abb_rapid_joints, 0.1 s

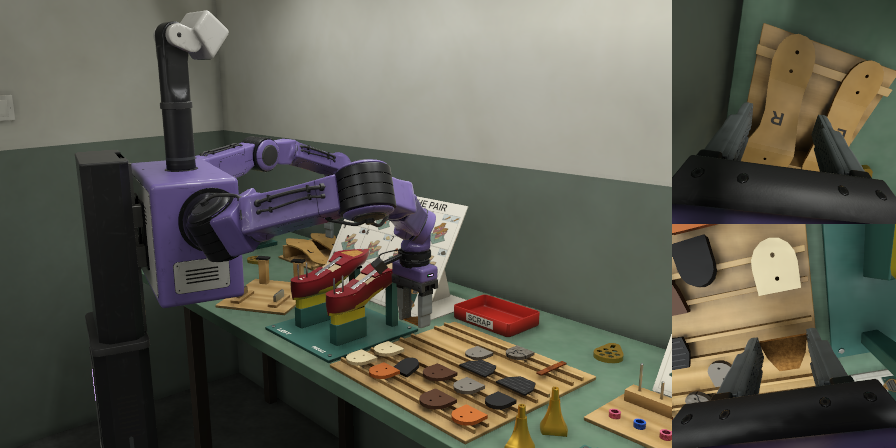R joints 118 47 49 107 -55 -78 59, 487 -219 75, 0 1 -100, -23 97 1, 51. L joints 107 25 -8 34 26 -85 110, 621 514 88, 0 0 -100, -93 -37 0, 68. Torso joints 664. Base. Camera -201 -1442 621, 37 90 -23, 92 -39 -3
T_ROB_R: MoveAbsJ [117.7,46.8,49.2,107.2,-54.6,-78.0,59.4], vmax, fine, tool0;
T_ROB_R: g_MoveTo 50.6;
T_ROB_L: MoveAbsJ [106.7,24.6,-8.2,34.0,25.6,-84.8,110.1], vmax, fine, tool0;
T_ROB_L: g_MoveTo 68.4;
Set_torso [664.0];
Set_base [0.0,0.0,0.0];

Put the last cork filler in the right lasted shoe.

T_ROB_R: MoveAbsJ [126.1,46.5,51.4,107.3,-43.6,-87.5,61.5], vmax, fine, tool0;
T_ROB_R: g_MoveTo 46.8;
T_ROB_L: MoveAbsJ [106.8,24.7,-8.1,33.9,25.6,-84.9,110.2], vmax, fine, tool0;
Set_torso [663.2];
